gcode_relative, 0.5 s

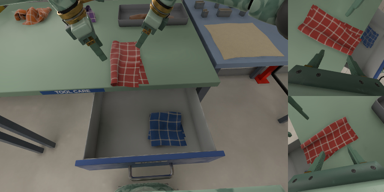R 654 -21 958, 15 44 -89, 95 -30 1, 72. L 584 127 963, 6 -29 -96, -95 -31 3, 72. Base. Head -3 56. Camera 176 -4 1270, 56 -3 -83, -5 -100 0

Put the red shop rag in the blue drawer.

T1 G91 G1 X-17.4 Y8.3 Z-14.2 A4.5 B-1.5 C16.4 S72.1
T2 G91 G1 X21.5 Y-10.0 Z-12.5 A2.9 B-0.7 C-14.9 S72.3
